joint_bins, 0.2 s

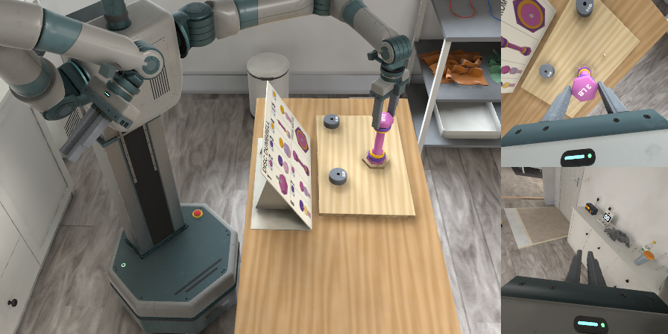R joints 155 22 -129 134 -55 111 -23, 360 -323 535, -3 -85 -52, -99 -6 16, 14. L joints 88 73 -91 90 89 -87 -163, 565 574 206, 0 0 -100, 0 100 0, 66. Torso joints 774. Base. Camera 1234 -529 1290, -54 44 -72, 67 74 -5

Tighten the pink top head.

128 128 128 128 128 128 128 27 128 128 128 128 128 128 149 111 128 128 128 128
